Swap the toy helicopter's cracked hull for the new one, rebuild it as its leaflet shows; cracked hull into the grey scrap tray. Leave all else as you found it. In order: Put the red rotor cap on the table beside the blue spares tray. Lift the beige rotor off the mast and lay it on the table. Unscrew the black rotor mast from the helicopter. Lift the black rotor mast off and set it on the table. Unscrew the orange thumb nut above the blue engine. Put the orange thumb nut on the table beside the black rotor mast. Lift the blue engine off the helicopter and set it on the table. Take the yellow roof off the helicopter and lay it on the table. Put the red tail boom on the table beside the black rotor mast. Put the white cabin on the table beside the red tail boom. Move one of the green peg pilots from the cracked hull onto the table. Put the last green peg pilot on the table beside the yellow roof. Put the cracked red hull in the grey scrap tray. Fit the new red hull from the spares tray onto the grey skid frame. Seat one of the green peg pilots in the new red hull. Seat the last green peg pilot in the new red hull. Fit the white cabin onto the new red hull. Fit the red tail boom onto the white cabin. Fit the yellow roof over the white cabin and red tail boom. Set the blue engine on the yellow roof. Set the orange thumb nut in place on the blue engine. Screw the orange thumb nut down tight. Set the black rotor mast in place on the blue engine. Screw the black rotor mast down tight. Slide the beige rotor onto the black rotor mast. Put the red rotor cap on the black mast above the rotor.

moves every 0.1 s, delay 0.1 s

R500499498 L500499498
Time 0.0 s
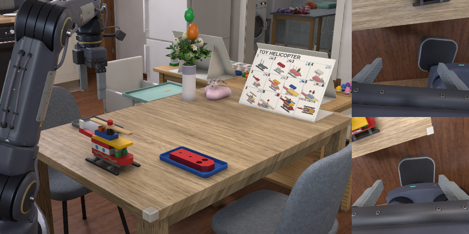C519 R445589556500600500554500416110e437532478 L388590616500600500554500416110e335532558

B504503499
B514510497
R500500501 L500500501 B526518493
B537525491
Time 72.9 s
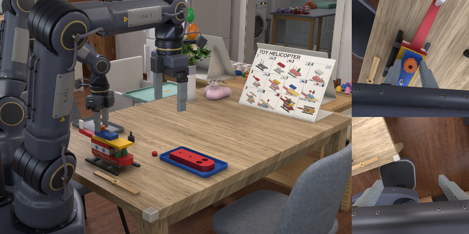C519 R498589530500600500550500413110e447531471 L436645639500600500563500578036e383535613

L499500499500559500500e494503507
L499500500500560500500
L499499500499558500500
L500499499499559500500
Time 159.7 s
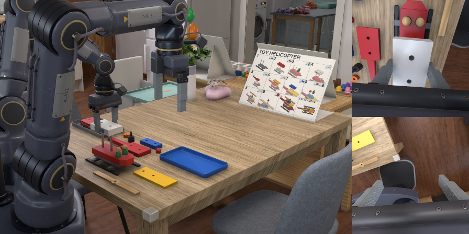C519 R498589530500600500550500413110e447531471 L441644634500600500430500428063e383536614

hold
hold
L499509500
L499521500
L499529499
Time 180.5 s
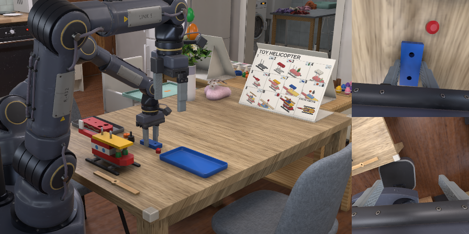C519 R498589530500600500550500413110e446531471 L477674673500600500430500429036e421573639

L496476495
L491464488
L485460480
L479462473
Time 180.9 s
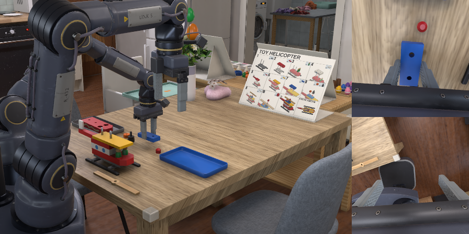C519 R498589530500600500550500413110e446531471 L474661668500600500430500429036e415562635

L476466468
L474470466
L473471464
L473473465
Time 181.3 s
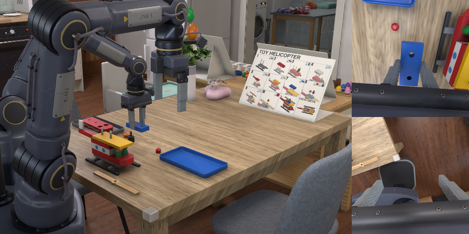C519 R498589530500600500550500413110e446531471 L463648654500600500430500429036e403547626

L474473465
L479479472
L484484479500499500500
L491491489
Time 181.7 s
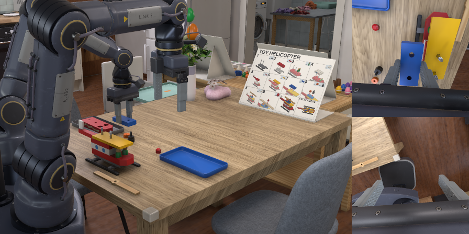C519 R498589530500600500550500413110e446531471 L455639643500600500430500429036e393540620

hold
hold
hold
L488500494
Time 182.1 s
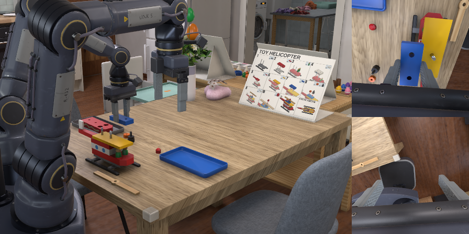C519 R498589530500600500550500413110e447531471 L453638641500600500430500428036e390538618

L476501489
L471502487
L474504488
L482507491
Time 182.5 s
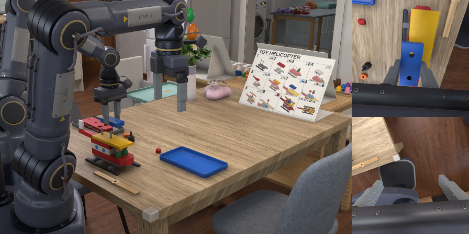C519 R498589530500600500550500413110e446531471 L443639636501600500430501428036e382535614

L489509494
L494510497
L498508499
L499505500
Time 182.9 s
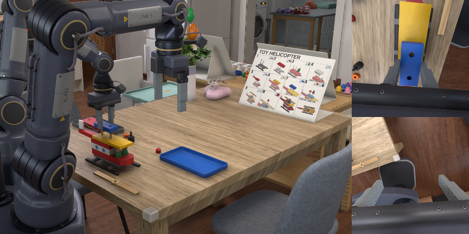C519 R498589530500600500550500413110e447531471 L440643635500600500430500428036e382535614

hold
hold
hold
L500505499
L500511499
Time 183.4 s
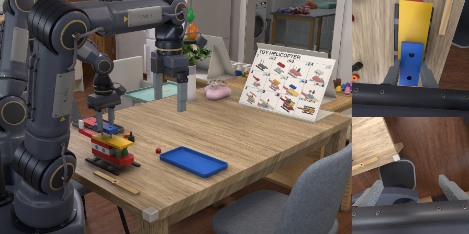C519 R498589530500600500550500413110e447531471 L440644635501600500430501428036e383536615

L499512500
L499510500500500500518
L499506499
L499503499
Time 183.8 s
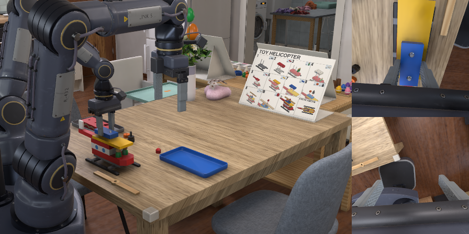C519 R498589530500600500550500413110e447531471 L440649635500600500430500428036e386537617

hold
hold
hold
hold
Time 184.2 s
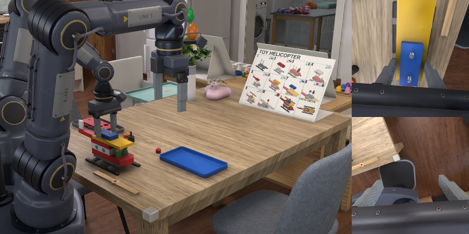C519 R498589530500600500550500413110e447531471 L440650635500600500430500428054e386537617

hold
L500492500
L500484501500499500500
L501476507500490500500
L502473516500480500483
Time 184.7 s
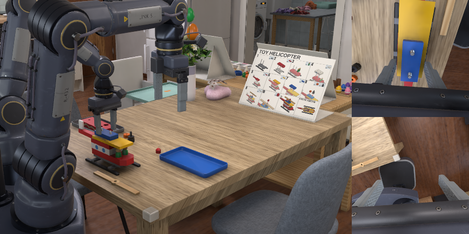C519 R498589530500600500550500413110e447531471 L440644636500600500435500424054e383536615

L504481524500478500500
L504493528500480500500
L504500525500474500500
L503503520500467500500
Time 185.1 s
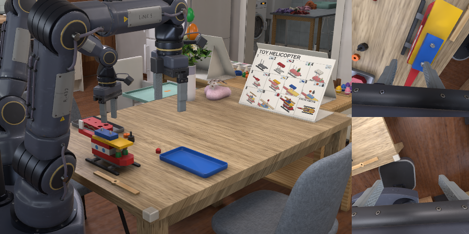C519 R498589530500600500550500413110e447531471 L442639647500600500465500406037e385537616

L503504517500465500500
L503505518500466500500
L504508526501467500500
L506511535501466500500e524512511
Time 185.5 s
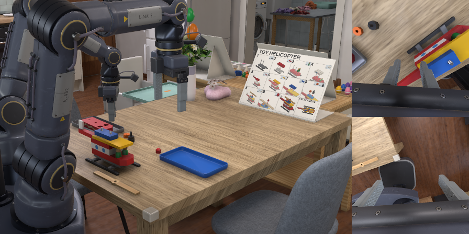C519 R498589530500600500550500413110e446531471 L444642656500600500516500401037e391539619

L507514543500463500500e529517515
L508514545500462500500
L506512539501465500500
L504509528501471500500
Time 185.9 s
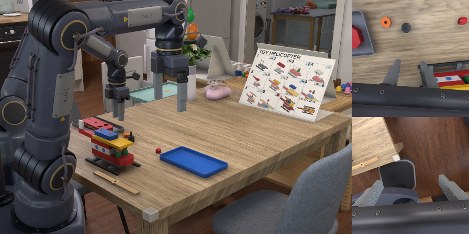C519 R498589530500600500550500413110e446531471 L447647673499600499561500421037e400545625

L503508523501467499500
L503508522500461499500
L504507518500466500500
L503509517501473500500
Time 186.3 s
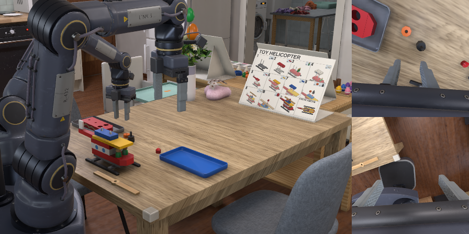C519 R498589530500600500550500413110e446531471 L449651683500600499592500461037e408552629

L504517523501477500500
L504526529500479500500
L503530522500482500500
L502528512501484499500
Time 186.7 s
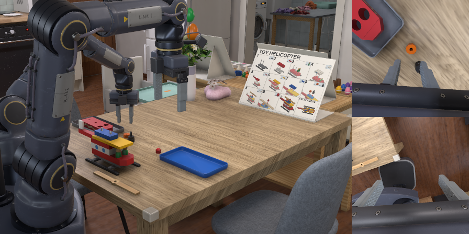C519 R498589530500600500550500413110e446531471 L451660694499600499600501494037e415561634

L501515504501491499500
hold
L499499499
L499499499500500500500
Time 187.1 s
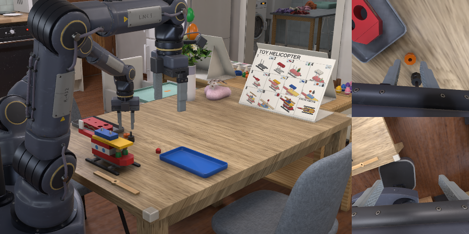C519 R498589530500600500550500413110e446531471 L451666696500600500600500506037e417568637

hold
L500501499
L500507499
L499514499
L499517499500499500500
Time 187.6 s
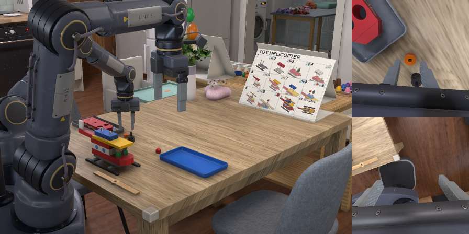C519 R498589530500600500550500413110e446531471 L451668696500600500600500506037e418568638

L499516499500499500477
L499509499
L499503500
L500500499
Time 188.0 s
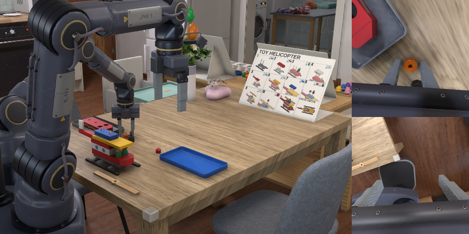C519 R498589530500600500550500413110e446531471 L451674696500600500600500507037e419572639

hold
hold
hold
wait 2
L499487497500492500500
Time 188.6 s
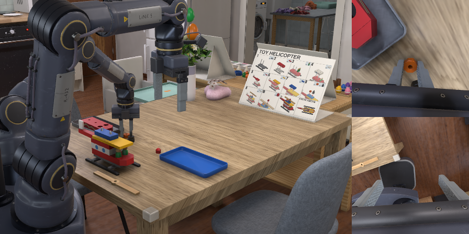C519 R498589530500600500550500413110e446531471 L451674696500600500600500507025e419572639

L498475494500485500500
L495465484501480500500
L492465474500477500500
L493473475500478500500
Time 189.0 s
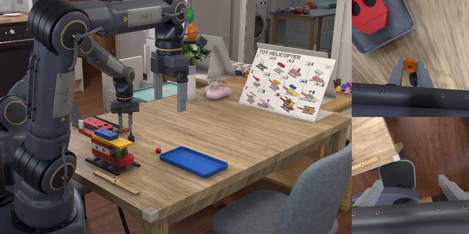C519 R498589530500600500550500413110e446531471 L450664691500600500595500530025e417560632

L494483481500479500500
L495488483499470500500
L495490483499462500500
L495491483500464500500
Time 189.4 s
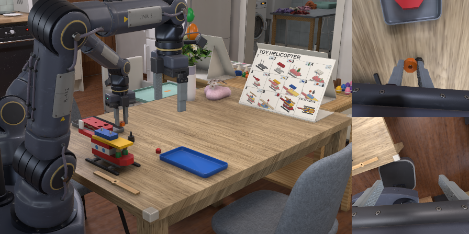C519 R498589530500600500550500413110e446531471 L447656682500600500575500566025e417553624

L495491483500468500500
L493488476500467501500
L490484467500464501500
L488480459500458500500
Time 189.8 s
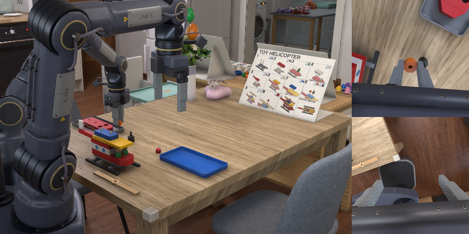C519 R498589530500600500550500413110e446531471 L445652673500600500532500595025e416546614

L487479454500453500500
L486478453500452500500
L487479454499454500500e491481455
L489483462499461501500e494487461
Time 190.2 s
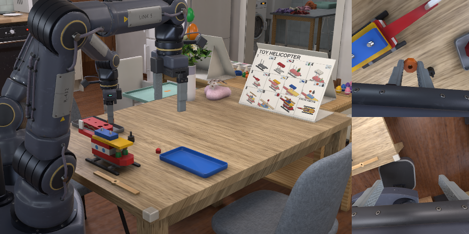C519 R498589530500600500550500413110e447531471 L439643654501600501464500593025e411536595

L492488474499470501500e499494470
L494492483499470501500e513502469
L496495489500471501500e527510468
L497495488500477500500e525511468
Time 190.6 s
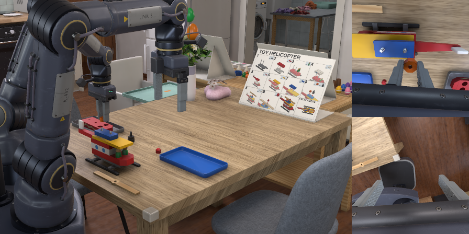C519 R498589530500600500550500413110e447531471 L436638644500600500428500570025e412535585

L496495485500484500500e517509471
L494499483500487500500e514509474
L494502484500489500500e514511476
L496503490500494500500e509508486
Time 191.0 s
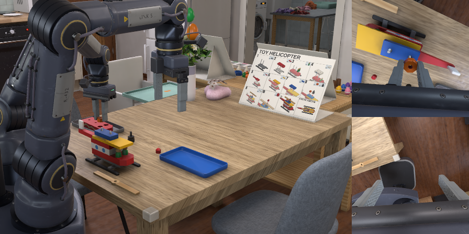C519 R498589530500600500550500413110e447531471 L435637638500600500411500546025e421539572

L498501496
hold
hold
L502503506e511506504
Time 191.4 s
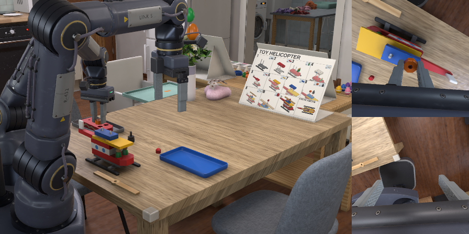C519 R498589530500600500550500413110e447531471 L434638636500600500409500541025e423541568

L504507511e520512507
L503510509e516511508
L500511504
L499509501
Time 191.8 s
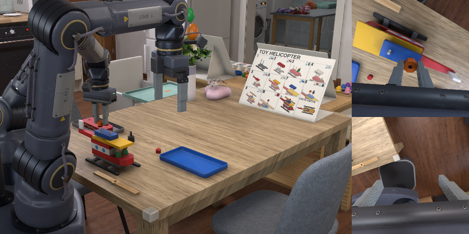C519 R498589530500600500550500413110e447531471 L436641639500600500409500542025e429545570

L499507500
hold
hold
hold
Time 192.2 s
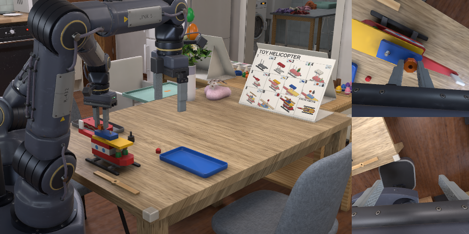C519 R498589530500600500550500413110e446531471 L436644639500600500409500542025e430546572

L499502499
L499503499500504500500
L499502500500524500500
L499501500500547500500
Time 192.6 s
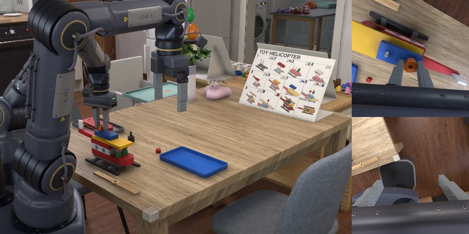C519 R498589530500600500550500413110e446531471 L436645639500600500416500554025e428544573

L499501500500558500500
L499501500500559500500
L499501500500560500500
L499501500500560500500
